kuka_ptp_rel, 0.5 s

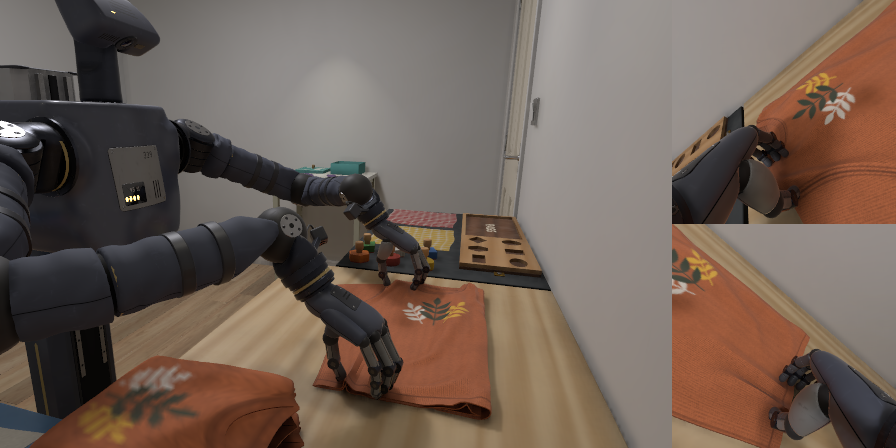R joints 66 41 -73 103 40 -75 62, 595 -159 16, 1 0 -100, 100 0 1, 39, tips 16 24 123, 21 77 125, 4 79 125, -12 79 122, -28 81 110. L joints 56 45 -59 103 39 -75 51, 596 210 15, 1 0 -100, -100 0 -1, 44, tips 15 -21 124, 21 -78 125, 4 -81 125, -13 -79 122, -28 -80 110. Torso joints 592. Base. Camera 715 -663 355, -28 93 -24, 96 29 1

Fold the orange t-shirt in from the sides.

R: PTP_REL {A1 0.12, A2 -0.40, A3 0.11, A4 -0.98, A5 0.13, A6 0.33, A7 -0.52}
R: GRIP(13.6)
R: SET_thumb({thumb_x -1.0, thumb_y -5.1, thumb_z 3.2})
R: SET_index({index_x 0.2, index_y -4.0, index_z 0.2})
R: SET_middle({middle_x 0.0, middle_y -8.1, middle_z 0.0})
R: SET_ring({ring_x 0.0, ring_y -13.1, ring_z 0.1})
R: SET_little({little_x 0.0, little_y -11.9, little_z 0.1})
L: PTP_REL {A1 0.20, A2 -0.41, A3 0.02, A4 -0.98, A5 0.07, A6 0.34, A7 -0.50}
L: GRIP(13.7)
L: SET_thumb({thumb_x -0.6, thumb_y -1.9, thumb_z 1.1})
L: SET_index({index_x 0.0, index_y 7.0, index_z -0.4})
L: SET_middle({middle_x 0.1, middle_y 8.2, middle_z -0.5})
L: SET_ring({ring_x 0.0, ring_y 10.6, ring_z 0.1})
L: SET_little({little_x 0.0, little_y 10.2, little_z 0.0})
